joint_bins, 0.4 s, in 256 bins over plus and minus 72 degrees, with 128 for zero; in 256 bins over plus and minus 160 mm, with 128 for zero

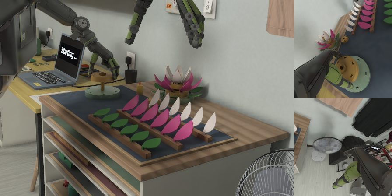R joints 79 79 -43 114 -98 93 -149, 421 -378 387, 0 0 -100, 100 0 0, 96, tips 15 -12 123, 21 106 124, 4 106 125, -13 107 122, -28 104 102. L joints 66 111 -99 107 121 -26 -47, 288 513 95, -1 0 -100, -95 31 0, 93, tips 15 8 124, 24 -100 125, 6 -100 125, -10 -43 56, -22 -42 51. Torso joints 455. Base. Camera 334 -1086 493, 9 95 -29, 100 -8 4

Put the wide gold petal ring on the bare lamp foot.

128 128 128 128 128 128 128 255 128 128 128 128 128 128 128 128 128 128 128 128 128 128 128 129 126 125 127 129 130 126 208 128 128 128 128 128 128 128 128 128 128 128 128 128 128 128 128 128 128 128
